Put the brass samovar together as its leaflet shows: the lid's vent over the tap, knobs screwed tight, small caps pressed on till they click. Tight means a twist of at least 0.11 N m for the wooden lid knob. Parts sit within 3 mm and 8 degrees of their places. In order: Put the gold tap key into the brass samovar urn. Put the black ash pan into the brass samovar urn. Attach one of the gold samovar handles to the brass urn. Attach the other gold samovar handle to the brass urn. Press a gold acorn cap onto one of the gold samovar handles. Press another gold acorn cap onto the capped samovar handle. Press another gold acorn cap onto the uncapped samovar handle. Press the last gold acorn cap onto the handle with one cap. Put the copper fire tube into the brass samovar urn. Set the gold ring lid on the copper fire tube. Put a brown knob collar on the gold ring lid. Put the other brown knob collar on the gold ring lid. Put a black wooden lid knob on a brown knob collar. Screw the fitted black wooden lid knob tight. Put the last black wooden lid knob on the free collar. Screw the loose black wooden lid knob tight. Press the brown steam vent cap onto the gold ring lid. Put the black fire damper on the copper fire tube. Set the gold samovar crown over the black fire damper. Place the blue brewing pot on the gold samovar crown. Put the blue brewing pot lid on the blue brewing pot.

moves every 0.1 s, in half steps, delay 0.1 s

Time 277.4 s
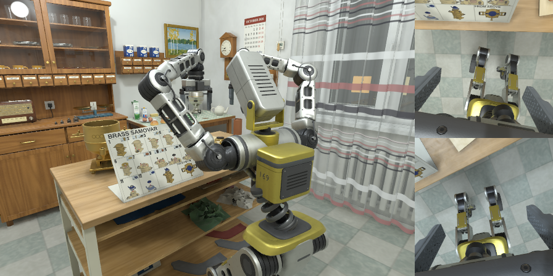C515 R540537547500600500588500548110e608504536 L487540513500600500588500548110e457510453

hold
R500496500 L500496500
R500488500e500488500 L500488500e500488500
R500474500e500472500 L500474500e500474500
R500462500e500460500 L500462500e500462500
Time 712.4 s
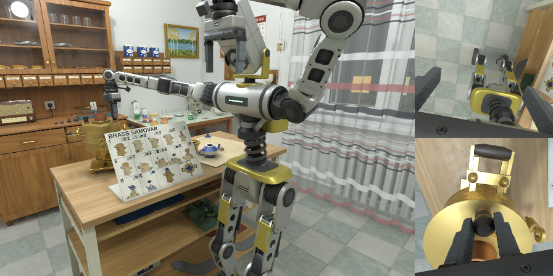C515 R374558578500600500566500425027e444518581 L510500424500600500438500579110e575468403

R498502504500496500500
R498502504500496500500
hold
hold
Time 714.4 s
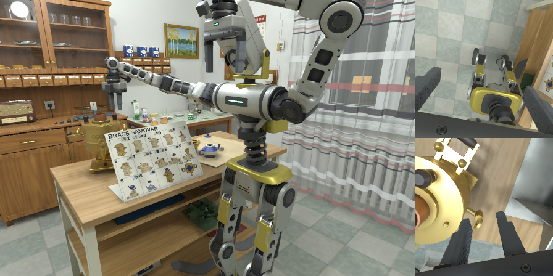C515 R387545552500600501594501467034e446516584 L510500425500600500438500579110e575468404

R550518404498448499500
R552518405499448497500
R552518405499448497500
R550518404498450499500e486482477
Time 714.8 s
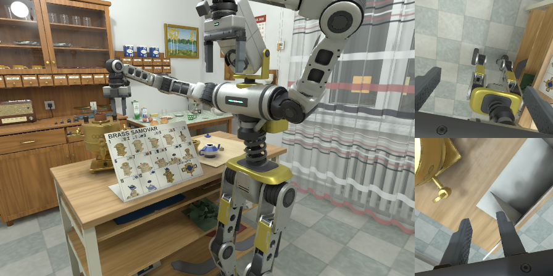C515 R398549533500600501600500505034e445517583 L510500425500600500438500579110e575468404

R550518406498450499500e481480468
R546514415498454499500
R540514428498460499500
R529510447500472500500
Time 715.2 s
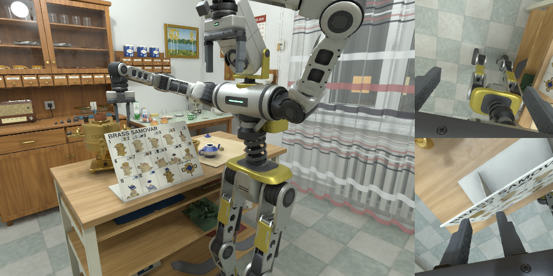C515 R408552514500600500592500539034e441514576 L510500425500600500438500579110e575468404

R520508463500480500500
R509504480
hold
hold
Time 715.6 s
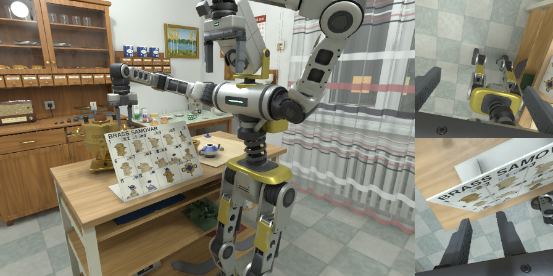C515 R411553507500600500587500550034e439512572 L510500425500600500438500579110e575468404

hold
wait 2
R501500503
hold
hold
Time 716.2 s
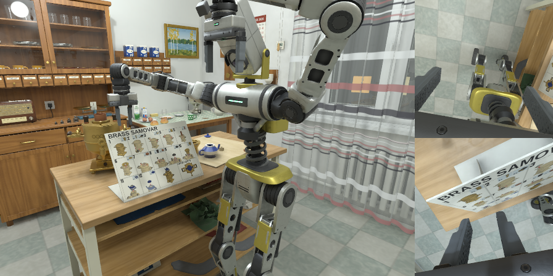C515 R411553507500600500587500550034e439512572 L510500425500600500438500579110e575468404

hold
B498500500
B494500500
B489500500
B482500500
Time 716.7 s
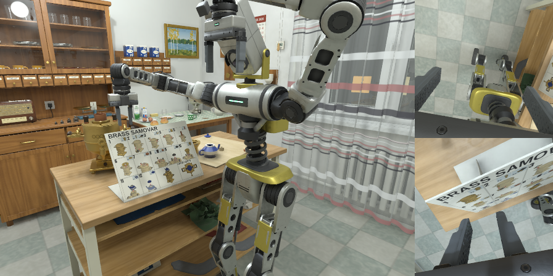C515 R412554508500600500587500550034e440512573 L511500425500600500438500579110e576468404

B476500500
B470500500
B464500500
B459500501
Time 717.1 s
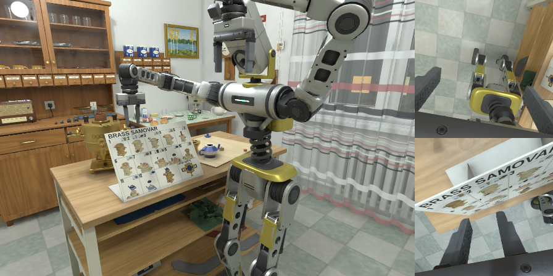C515 R421553515500600500587500550034e450512581 L520500432500600500438500579110e586468412

B454500501
B449500500
B444500500
B441500500
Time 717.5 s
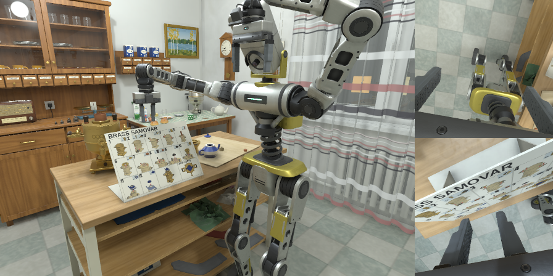C515 R435553525500600500587500550034e462512590 L533500443500600500438500579110e598468422

B437500501
B434500501
B431500500
B429500500
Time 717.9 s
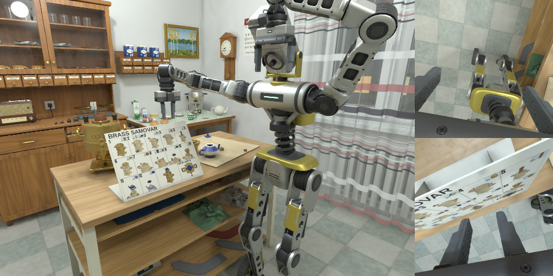C515 R455553541500600500587500550034e483512607 L554500459500600500438500579110e619468438

R500500500 B427500500
B426500501
B425500501
B425500501
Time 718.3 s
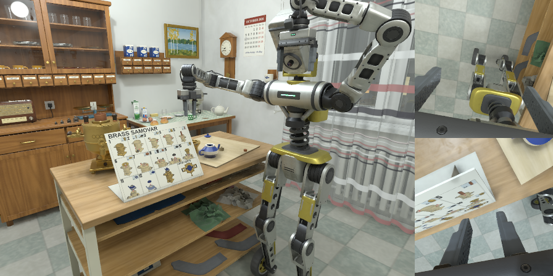C515 R480553561500600500587500550034e507512626 L579500478500600500438500579110e644468458

B425500500
B425500500
B427500500
B429500501
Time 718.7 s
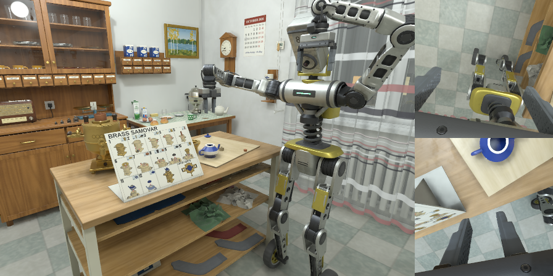C515 R505553580500600500586500550034e532512646 L604500498500600500438500578110e669468478

B431500501
B434500500
B437500500
B441500500
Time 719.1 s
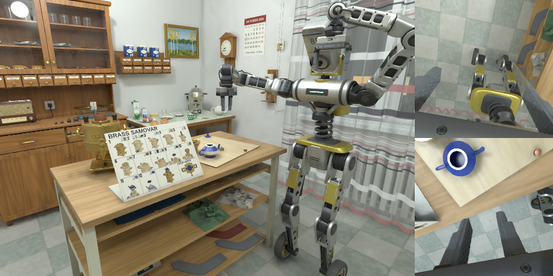C515 R531553601500600500586500550034e560512668 L630500519500600500438500578110e697468500

B445500501
B450500501
B455500500
B460500500
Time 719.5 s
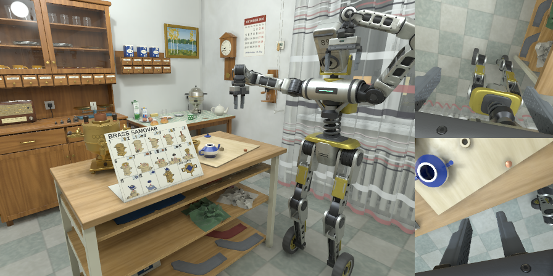C515 R547553613500600500586500551034e574512678 L646500532500600500438500578110e711468511

B465500500
B470500500
B476500500
B482500500
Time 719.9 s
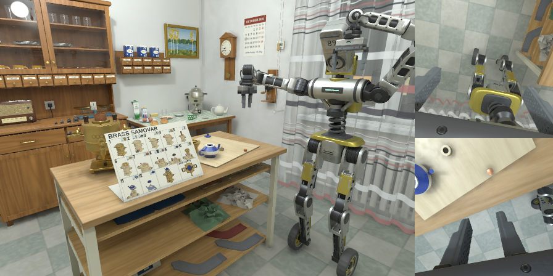C515 R559553623500600500586500550034e586512688 L658500541500600500438500578110e723468521

B489500500
B495500500
hold
hold
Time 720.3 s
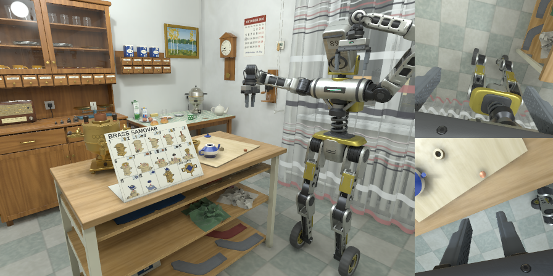C515 R563553626500600500586500551034e590512692 L662499545500600500438500578110e727468524

hold
hold
R499516502
R498534504
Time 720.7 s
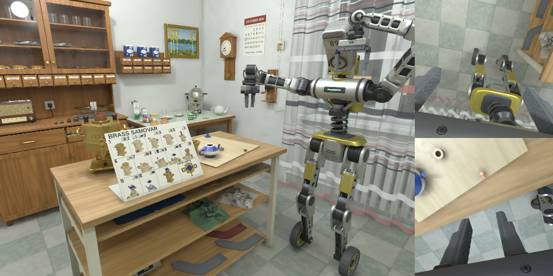C515 R563553626500600500586500550034e590512691 L662500544500600500438500578110e727468524

R497558507
R496574509
R495590511
R494598513
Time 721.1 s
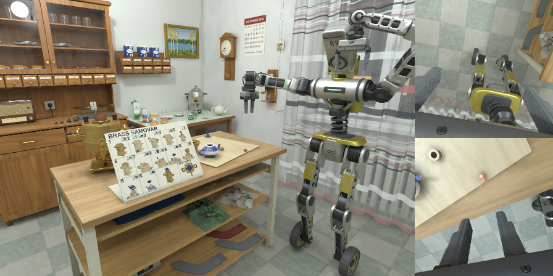C515 R562565627500600500586500551034e590516693 L662500544500600500438500578110e727468524

R494602513
R493602510e499520502
R493604512e498518499
R494602513e496518494
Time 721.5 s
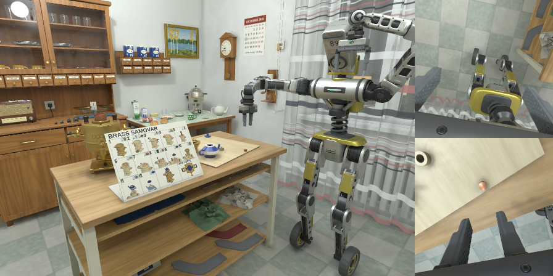C515 R561586630500600500586500551034e591522695 L662500544500600500438500578110e727468524

R495592511
R497576507
R498558506
R499540502
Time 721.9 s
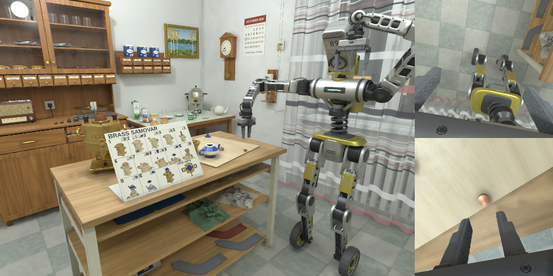C515 R560606632500600500586500551034e589526693 L662500544500600500438500578110e727468524

R500520500
R500506500
hold
hold
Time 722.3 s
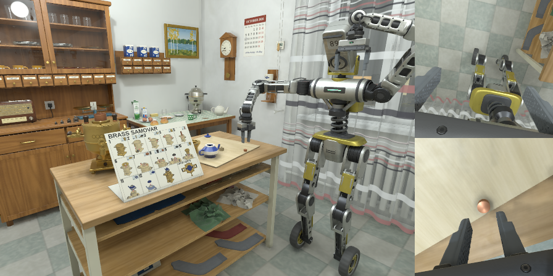C515 R560611633500600500586500551034e589527692 L662500544500600500438500578110e727468524

hold
hold
hold
R499500497
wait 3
R499516502
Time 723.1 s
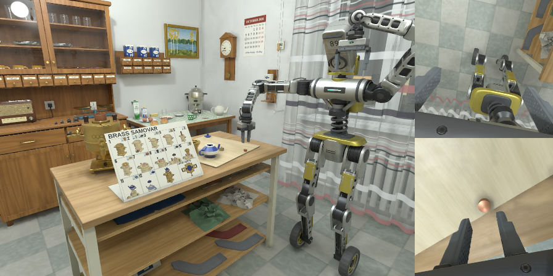C515 R560611632500600500586500551034e589527692 L662500544500600500438500578110e727468524

R501534503500502500500
R501550503
R499554502
R499548502
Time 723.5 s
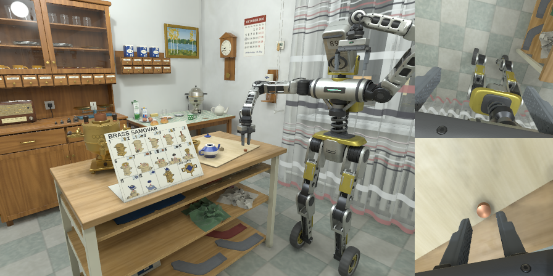C515 R560617633500600500587500550034e588529690 L662500544500600500438500578110e727468524

R500536500
R500520500
R500508500
R500502500
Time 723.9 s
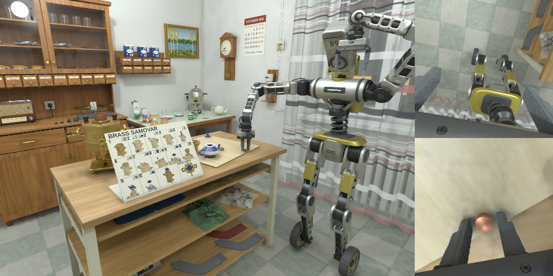C515 R560625633500600500587500550034e587532688 L662500544500600500438500578110e727468524

hold
R500500500500500500466
hold
hold
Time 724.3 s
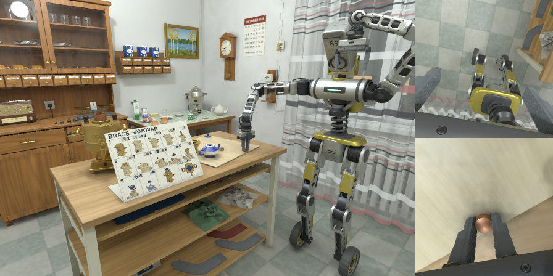C515 R560626633500600500587500550021e587532688 L662500544500600500438500578110e727468524

hold
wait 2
R500484500e499486502
R500466500e504484511
R497442503e508478521
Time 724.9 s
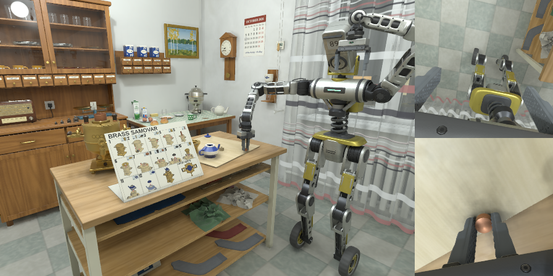C515 R560623633500600500587500550021e587531688 L662500544500600500438500578110e727468524

R493428510
R483418523
R474414539
R464418552
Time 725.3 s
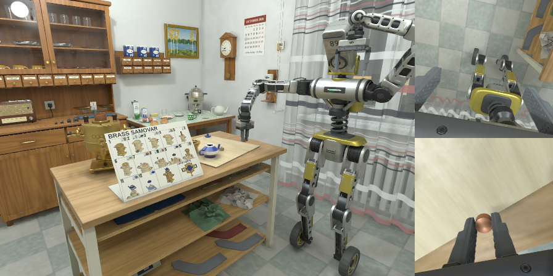C515 R557608636500600500587500550021e590527694 L662500544500600500438500578110e727468524

R460422557500498500500
R459426560
R459426560
R458426562
